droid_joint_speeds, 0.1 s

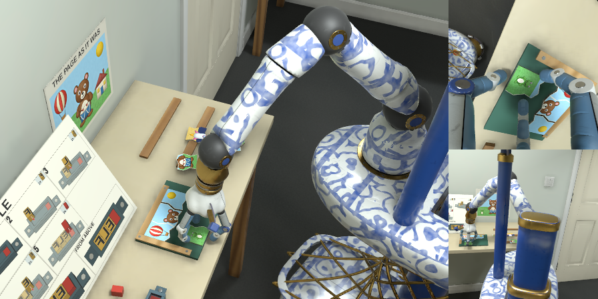R joints -49 40 17 100 -16 34 54, 298 457 33, 4 14 -99, 94 33 8, 55, tips 0 -35 146, 31 18 147, -31 18 147. Torso joints 503. Camera -217 1093 1164, 41 -56 -72, -78 -63 5

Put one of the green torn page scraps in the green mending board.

[0.10, -0.30, -0.10, 0.86, 0.04, -1.47, 0.22, 0.67, 0.000, 0.000, 0.000, 0.000, 0.000, 0.000, 0.000, 0.000, 0.000, 0.000]
